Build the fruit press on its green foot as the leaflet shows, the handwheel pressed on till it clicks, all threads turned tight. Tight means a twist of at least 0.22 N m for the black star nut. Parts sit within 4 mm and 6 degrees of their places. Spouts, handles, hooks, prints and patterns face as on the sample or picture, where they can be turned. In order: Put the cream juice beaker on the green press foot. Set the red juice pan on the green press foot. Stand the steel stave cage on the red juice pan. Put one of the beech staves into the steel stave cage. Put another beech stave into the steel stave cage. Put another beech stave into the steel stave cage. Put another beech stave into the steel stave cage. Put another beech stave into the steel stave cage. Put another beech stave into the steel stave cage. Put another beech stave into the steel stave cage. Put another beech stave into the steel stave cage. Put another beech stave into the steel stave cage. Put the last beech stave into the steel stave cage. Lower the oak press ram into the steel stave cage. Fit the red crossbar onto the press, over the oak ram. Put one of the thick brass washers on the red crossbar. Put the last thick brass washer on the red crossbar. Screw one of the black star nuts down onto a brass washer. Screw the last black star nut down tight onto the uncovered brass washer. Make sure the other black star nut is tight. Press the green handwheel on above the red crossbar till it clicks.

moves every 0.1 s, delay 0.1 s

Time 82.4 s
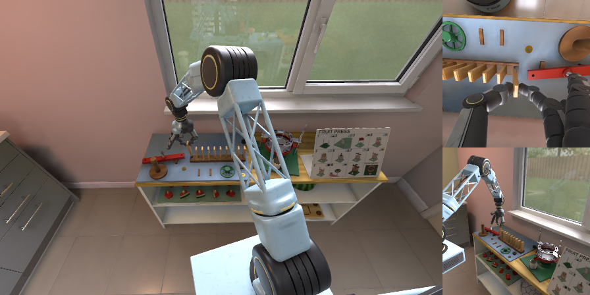C546 R451681438505600500400505499004t500484675i530608670m500512677r470605671e506545361

R510468501i500495503r500492504
R516478502
R524485503499500501500
R536490504i500498501r500498501
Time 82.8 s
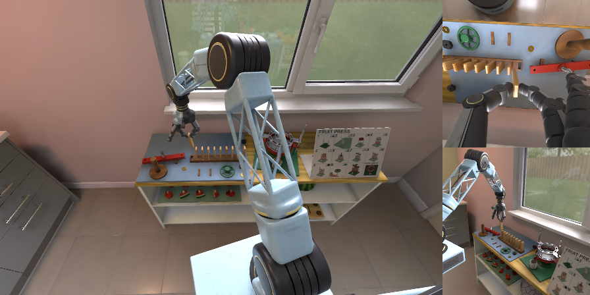C546 R457669439504600500400504498004t500484675i530604673m500512677r470596676e512539357

R547492506500499501500
R553494506
R554494506i500498501r500499500
R555494506499500501500
